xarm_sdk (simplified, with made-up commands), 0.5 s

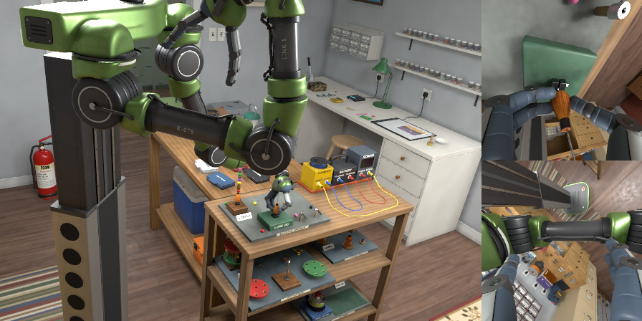R 308 -210 1679, -37 -1 -93, 93 0 -37, 126, tips 0 -75 145, 12 74 147, -12 74 147. L 446 470 932, -2 -42 -91, 77 -59 25, 16, tips 0 17 130, 12 -16 130, -12 -17 130. Base. Camera 572 -1049 1884, -17 88 -44, 97 23 8
right.set_servo_cartesian([307.9, -209.5, 1679.2, -158.6, 0.9, 90.2])
right.set_gripper_position(850)
right.move_thumb(0.0, -75.3, 145.4)
right.move_index(11.5, 73.6, 146.7)
right.move_middle(-11.5, 73.6, 146.7)
left.set_servo_cartesian([445.6, 469.8, 931.6, 164.6, 19.5, 47.1])
left.set_gripper_position(111)
left.move_thumb(0.0, 16.9, 129.9)
left.move_index(11.5, -16.1, 130.0)
left.move_middle(-11.5, -17.3, 129.7)
base.move(0.0, 0.0, 0.0)

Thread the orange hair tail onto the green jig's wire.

right.set_servo_cartesian([308.1, -209.2, 1679.3, -158.6, 0.9, 90.1])
right.move_thumb(0.0, -74.9, 145.6)
left.set_servo_cartesian([445.6, 470.0, 931.5, 164.6, 19.5, 47.1])
left.set_gripper_position(160)
left.move_thumb(0.0, 21.6, 130.4)
left.move_index(11.5, -20.2, 130.1)
left.move_middle(-11.5, -21.4, 129.9)
base.move(0.0, -0.1, 0.0)
